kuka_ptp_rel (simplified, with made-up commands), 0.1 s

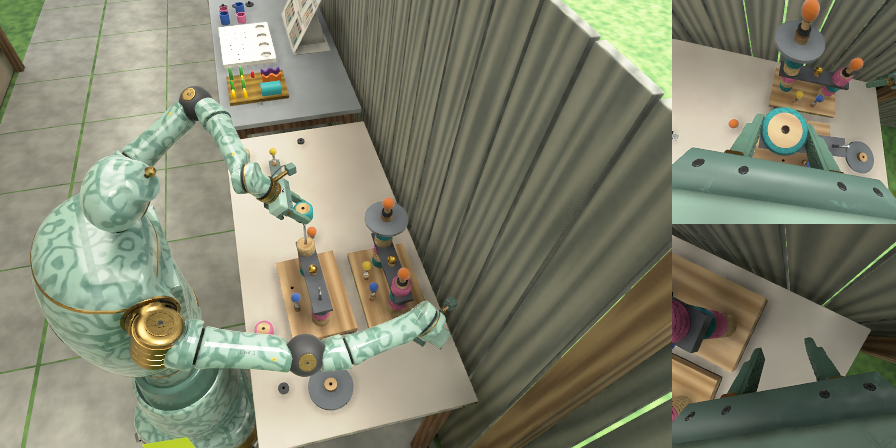R joints 76 30 -37 34 83 -92 -4, 689 -409 147, 31 14 -94, 41 -91 0, 56. L joints 122 20 -102 113 92 -82 108, 514 1 334, 62 -18 -77, -29 -96 0, 54. Torso joints 307. Base. Camera 220 -763 1309, 29 55 -79, 89 -46 0

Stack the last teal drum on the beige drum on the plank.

R: PTP_REL {A1 0.02, A2 -0.03, A3 -0.01, A4 -0.05, A5 -0.02, A6 0.02, A7 -0.02}
L: PTP_REL {A1 -0.26, A2 0.00, A3 -0.13, A4 -0.03, A5 -0.37, A6 0.12, A7 0.02}
L: GRIP(42.3)
